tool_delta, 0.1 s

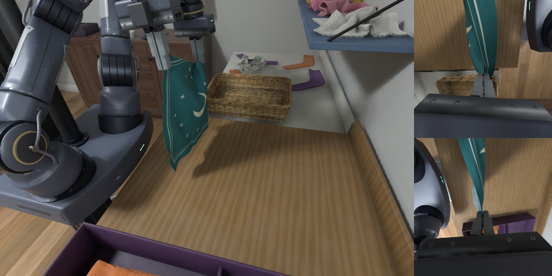R -97 164 460, 13 99 -8, 95 -14 -27, 2. L -32 240 692, 11 99 -1, -90 10 42, 2. Base. Camera 515, -3 62 78, 100 4 0

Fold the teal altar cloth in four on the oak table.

R503499500500497500498 L499502507500502501500
